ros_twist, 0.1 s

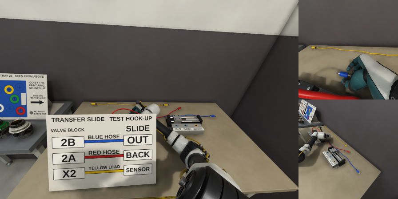R 578 -481 13, 52 49 -70, 69 -73 0, 16, tips 16 25 124, 15 69 125, 6 44 74, -10 40 66, -22 39 59. Base. Head -50 30. Camera 84 -74 560, 53 -66 -54, -76 -65 5

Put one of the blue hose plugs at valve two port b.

twist: {linear: {x: 0.000, y: 0.000, z: 0.000}, angular: {x: 0.00, y: 0.00, z: 0.00}}
gripper: {position: 0.010}
thumb: {thumb_x: 0.000, thumb_y: 0.000, thumb_z: 0.000}
index: {index_x: 0.000, index_y: 0.000, index_z: 0.000}
middle: {middle_x: 0.000, middle_y: 0.000, middle_z: 0.000}
ring: {ring_x: 0.000, ring_y: 0.000, ring_z: 0.000}
little: {little_x: 0.000, little_y: 0.000, little_z: 0.000}
cmd_vel: {linear: {x: 0.000, y: 0.000}, angular: {z: 0.00}}
head: {pan: 0.00, tilt: 0.00}
